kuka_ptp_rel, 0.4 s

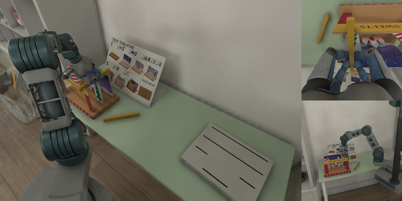R joints -26 -13 20 97 28 48 -9, 621 255 215, 34 -13 -93, 87 43 25, 20, tips 0 -20 156, 19 0 156, 0 19 157, -19 0 157. Torso joints 571. Base. Camera 6 -286 809, 67 23 -71, 33 -94 0

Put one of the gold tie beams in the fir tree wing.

PTP_REL {A1 -0.24, A2 -0.26, A3 -0.51, A4 1.34, A5 -0.59, A6 -0.35, A7 1.22}
GRIP(5.4)
